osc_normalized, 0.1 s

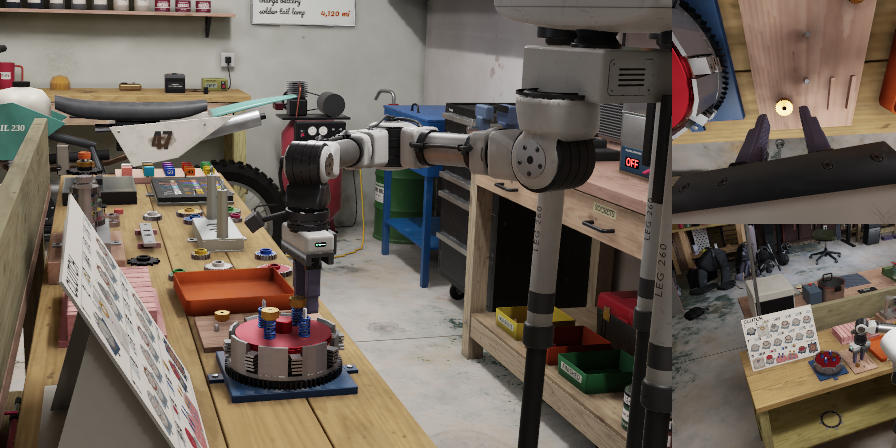R 624 -109 62, 0 0 -100, -4 -100 0, 38. Base. Camera 1221 1221 511, -43 -88 -22, -90 43 2

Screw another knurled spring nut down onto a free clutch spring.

[0.000, 0.000, -0.026, 0.000, 0.000, 0.000, 0.31, 0.000, 0.000, 0.000]
